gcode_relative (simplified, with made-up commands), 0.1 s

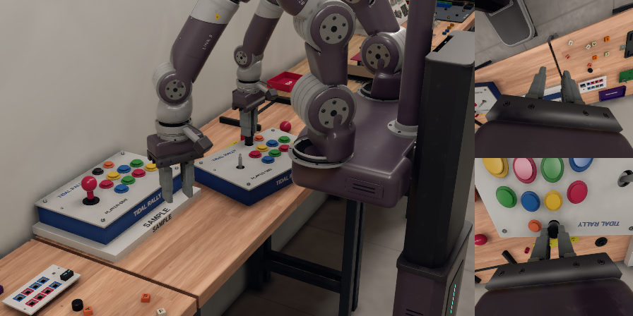R 452 -219 103, 0 0 -100, 8 100 0, 20. L 269 393 249, 0 0 -100, 50 86 0, 32. Base. Camera -410 1328 893, 45 -77 -44, -87 -50 -1

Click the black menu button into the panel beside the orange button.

T1 G91 G1 X0.4 Y0.3 Z-5.1 A0.0 B0.0 C0.0 S0.0
